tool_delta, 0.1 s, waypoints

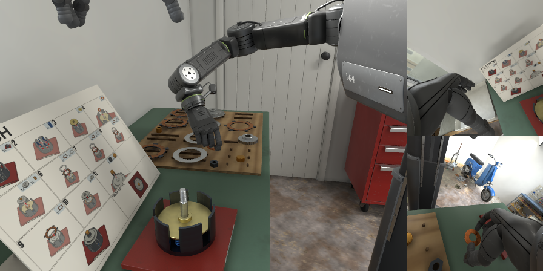R 15 316 668, 14 99 6, 39 0 -92, 16, tips 14 19 91, 15 58 92, 5 37 54, -9 36 48, -18 34 44. L -77 -10 300, 0 100 0, 100 0 5, 81, tips 13 10 103, 18 -89 104, 3 -90 105, -11 -90 102, -24 -88 86. Base. Camera 410, -1 38 92, 100 3 0

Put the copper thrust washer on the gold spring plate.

R453565469498500510485t500508497i501490496m500500500r500500500l500499500 L501501500500500500500 B500500500
